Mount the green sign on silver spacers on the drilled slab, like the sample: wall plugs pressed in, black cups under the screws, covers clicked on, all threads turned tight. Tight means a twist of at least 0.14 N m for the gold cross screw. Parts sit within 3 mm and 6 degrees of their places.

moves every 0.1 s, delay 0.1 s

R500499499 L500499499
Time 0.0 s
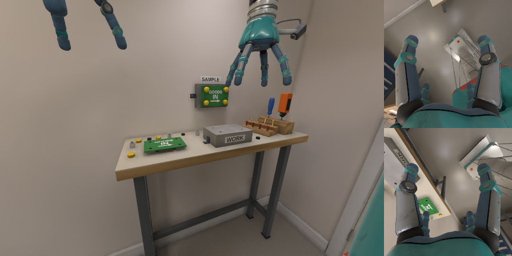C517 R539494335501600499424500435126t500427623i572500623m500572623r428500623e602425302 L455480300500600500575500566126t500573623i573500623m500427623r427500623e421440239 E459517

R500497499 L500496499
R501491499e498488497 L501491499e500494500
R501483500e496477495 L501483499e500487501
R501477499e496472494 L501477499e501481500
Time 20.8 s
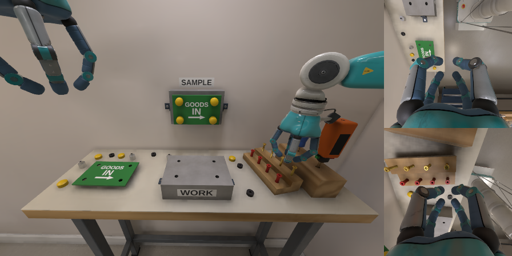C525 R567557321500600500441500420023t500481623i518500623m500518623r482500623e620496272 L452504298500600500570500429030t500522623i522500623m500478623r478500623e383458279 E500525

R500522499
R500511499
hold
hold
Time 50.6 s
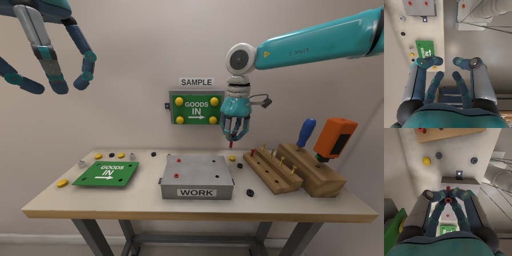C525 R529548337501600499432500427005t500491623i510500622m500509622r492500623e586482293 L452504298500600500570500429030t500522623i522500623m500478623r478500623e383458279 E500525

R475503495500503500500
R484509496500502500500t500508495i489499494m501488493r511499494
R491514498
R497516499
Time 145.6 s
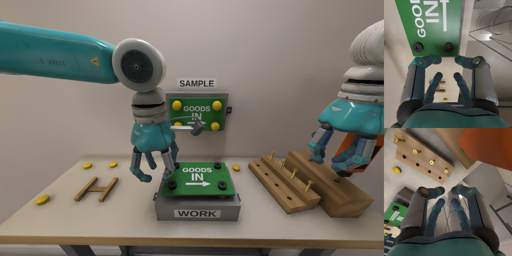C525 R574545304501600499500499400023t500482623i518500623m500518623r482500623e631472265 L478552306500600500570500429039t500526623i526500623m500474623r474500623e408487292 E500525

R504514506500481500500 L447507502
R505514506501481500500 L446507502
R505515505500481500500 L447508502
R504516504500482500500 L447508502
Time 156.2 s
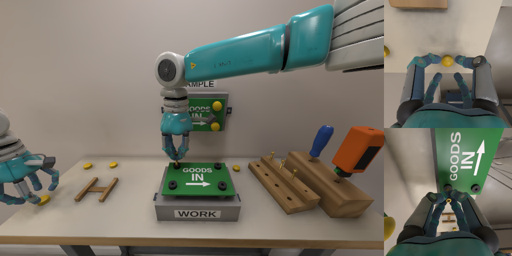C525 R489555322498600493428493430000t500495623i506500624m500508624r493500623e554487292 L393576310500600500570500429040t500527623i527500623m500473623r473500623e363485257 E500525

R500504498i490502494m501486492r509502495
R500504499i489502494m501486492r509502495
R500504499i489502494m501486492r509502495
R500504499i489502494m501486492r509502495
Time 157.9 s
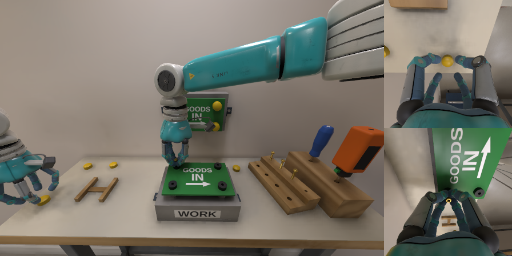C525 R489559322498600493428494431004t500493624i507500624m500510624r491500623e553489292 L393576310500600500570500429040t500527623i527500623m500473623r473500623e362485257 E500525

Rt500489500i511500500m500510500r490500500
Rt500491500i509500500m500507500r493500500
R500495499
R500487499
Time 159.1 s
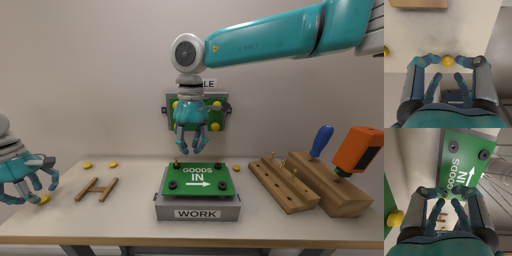C525 R501547321499600494445494417023t500482623i518500623m500518623r483500623e567482295 L393577310500600500570500429040t500527623i527500623m500473623r473500623e363485257 E500525

R544501498501482500500
R545501498501482501500
R545500498501482501500
R544500498501482500500
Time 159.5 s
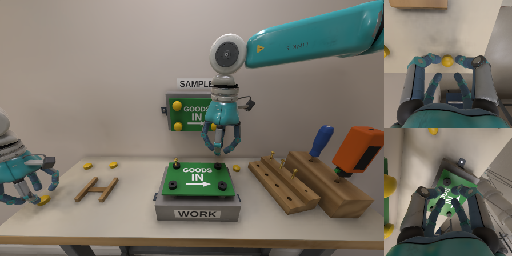C525 R521548321499600495470495405023t500482623i518500623m500518623r483500623e586481293 L393577310500600500570500429040t500527623i527500623m500473623r473500623e363485257 E500525

R544500499501482499500
R544501498500482500500
R544501498500483500500
R544500498501483500500
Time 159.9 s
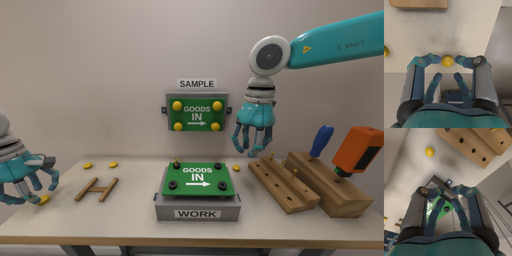C525 R540549320500600496497496400023t500482623i518500623m500518623r483500623e602479287 L393577310500600500570500429040t500527623i527500623m500473623r473500623e363485257 E500525

R544500498501482500500
R544501499501482500500
R543503499501482500500
R539506499501484500500
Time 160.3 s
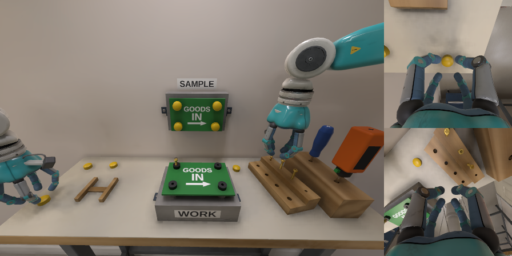C525 R560550320501600498523497403023t500482623i518500623m500518623r483500623e616477279 L393576310500600500570500429040t500527623i527500623m500473623r473500623e363485257 E500525

R531510498501486500500
R522513499501488500500
R513515499500491500500
R506517499500495500500
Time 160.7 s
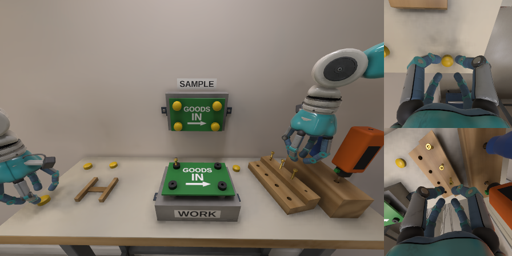C525 R574554320501600499544499410023t500482623i518500623m500518623r483500623e624478273 L393576310500600500570500429040t500527623i527500623m500473623r473500623e362485257 E500525

R501516500500497500500
R500508499
R500501499
hold
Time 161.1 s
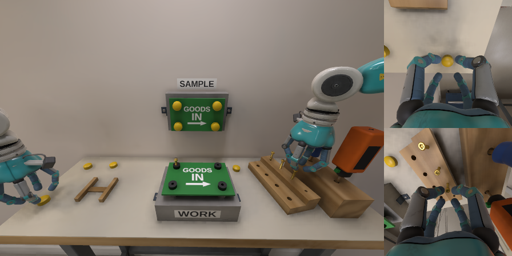C525 R575561319501600498549498413023t500482623i518500623m500518623r483500623e623481272 L393576310500600500570500429040t500527623i527500623m500473623r473500623e362485257 E500525

hold
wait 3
R500506499
R499513500t500505500i496500500m500496500r504500500
R499515500t500506500i495500500m500495500
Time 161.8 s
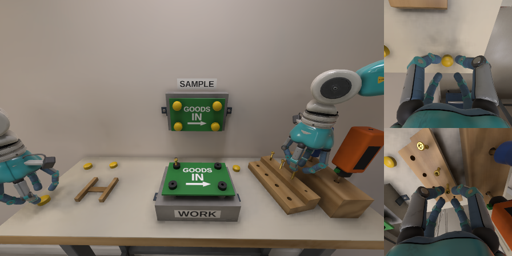C525 R575563319501600499549498413023t500482623i518500623m500518623r483500623e623482273 L393576310500600500570500429040t500527623i527500623m500473623r473500623e363485257 E500525

R500511499t500506500i495500500m500495500r505500500
R501505499t500506500i495500500m500494500r505500500
Rt500506500i495500500m500494500r505500500
R500499499t500506500i495500500m500494500r505500500
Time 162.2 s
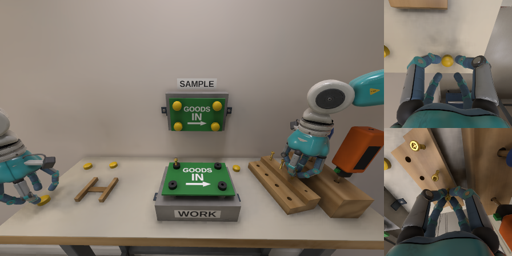C525 R575567320501600499549498413009t500490624i512500623m500512624r488500623e622485273 L393576310500600500570500429040t500527623i527500623m500473623r473500623e362485257 E500525

Rt500506500i494500500m500494500r505500500
Ri494500500r505500500
R500497499t500501499i493500500m500499499r506500500
R500490499t500505497i495500497m500492496r505500497
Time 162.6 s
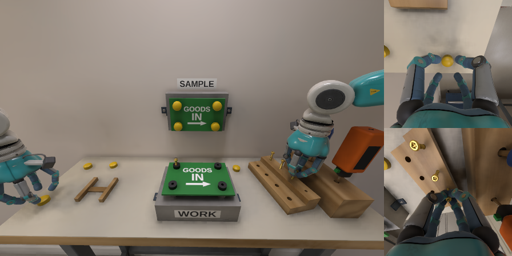C525 R575567319501600499549498413003t500494625i508500625m500509625r492500624e622485273 L393576310500600500570500429040t500527623i527500623m500473623r473500623e362485257 E500525

R499481500t500508495i491500493m500487492r509500494
R499472499501501500500t500512494i486500490m500482490r513500491
R499467498500504500500m500483490
R494468499500509500500t500510494i487500492
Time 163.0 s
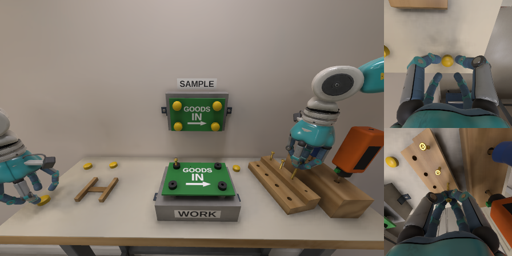C525 R575558319501600499548499412000t500495623i506500623m500508624r493500623e624481272 L393576310500600500570500429040t500527623i527500623m500473623r473500623e363485257 E500525

R488473500500514500500e497487504
R480477500500517500500e490489510
R473480499500518500500
R470484499500519500500
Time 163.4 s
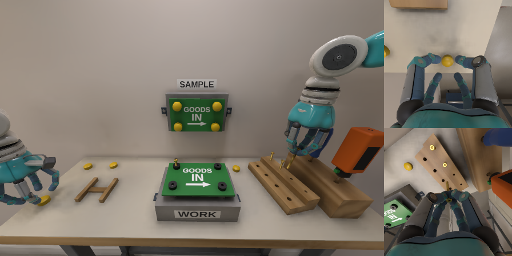C525 R568548320501600499528499404000t500496623i506500623m500508624r494500623e622475274 L393577311500600500570500429040t500527623i527500623m500473623r473500623e363485257 E500525

R468486499500519500500
R468487500500519500500
R468488500500519500500
R468488500500519500500
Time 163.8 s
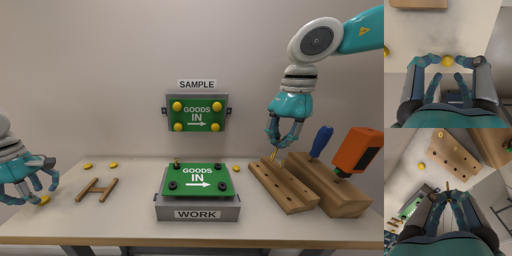C525 R554542320501600499499499400000t500496623i506500623m500508624r494500623e615474280 L393577310500600500570500429040t500527623i527500623m500473623r473500623e363485257 E500525

R468488500500519500500
R468488500500519500500
R468488499500519500500
R467488499500520500500t500509495i487501492r512501493
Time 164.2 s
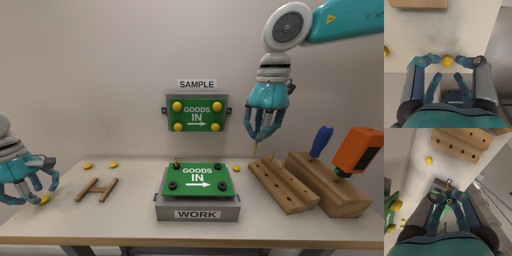C525 R540538320501600499470499404000t500496623i506500623m500508624r494500623e605474287 L393577310500600500570500429040t500527623i527500623m500473623r473500623e363485257 E500525

R467489499501520500500i487501492r512501493
R468491500501519500500i487502492r512502493
R469494500500518500500i488502492m500483490r512502493
R474499500500516500500i488502492r512502493
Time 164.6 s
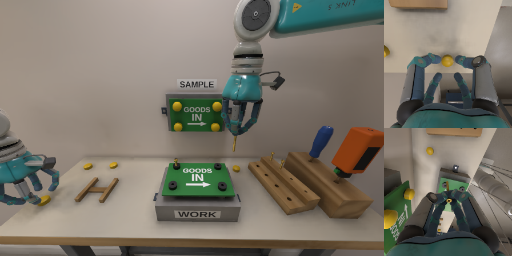C525 R526534321501600499444500417000t500496623i506500623m500508624r494500623e593473291 L393577310500600500570500429040t500527623i527500623m500473623r473500623e363485257 E500525

R481506499500513500500i488502493r512502493
R489513499500509501500i488502493r512502493
R495517500501507501500i488502493r512502493
R498514499i488502493r512502493
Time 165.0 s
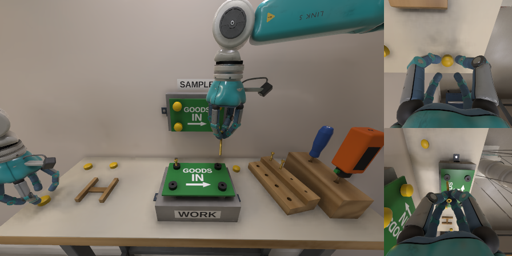C525 R519538321500600499430499429000t500496623i506500623m500508624r494500623e585475294 L393577310500600500570500429040t500527623i527500623m500473623r473500623e363485257 E500525

R500508499500501500500i488502493r512502493
R500504499i488502493r512502493
R500503499i488502493r512502493
Rt500508495i488502493m500482489r512502493
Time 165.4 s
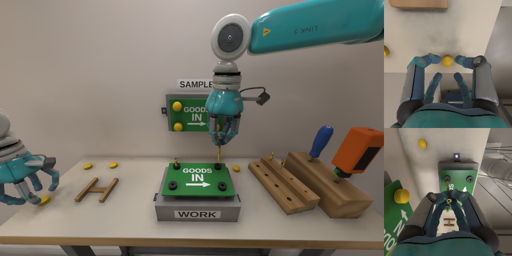C525 R518542321500600499428500430000t500496623i506500623m500508624r494500623e585478294 L393577310500600500570500429040t500527623i527500623m500473623r473500623e363485257 E500525

Ri488502493r512502493
Ri488502493r512502493
Ri488502493r512502493
Ri488502493r512502493
Ri488502493r512502493
Rt500508496i488503493r512503493
R500499499i488503493r512503493
Ri488503493r512503493
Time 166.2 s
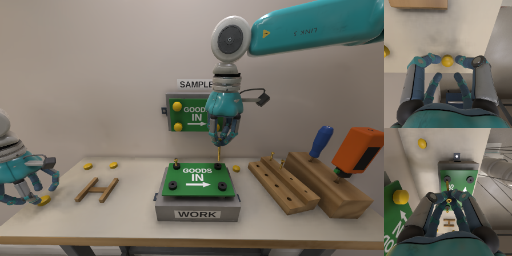C525 R518542321500600499428499430000t500495623i506500623m500508624r494500623e585478293 L393577310500600500570500429040t500527623i527500623m500473623r473500623e363485257 E500525

R501501500499500501500i488503493r512503493
R501503500499500502500i488503493r512503493
R501504500499500503500i488503493r512503493
R501504500498500503500i488503493m500482489r512503493
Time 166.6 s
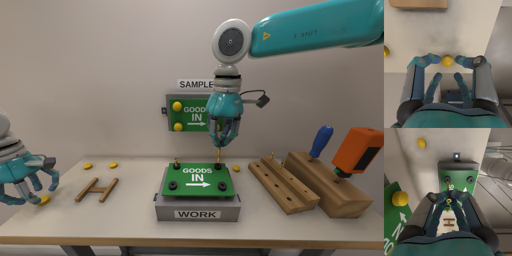C525 R518543321499600498428498430000t500495624i506500623m500508624r494500623e585479293 L393577310500600500570500429040t500527623i527500623m500473623r473500623e363485257 E500525

R501504500i488503493r512503493
R501505500499500502500i488503493r512503493
R501505500i488503493r512503493
R500504499i488503493r512503493
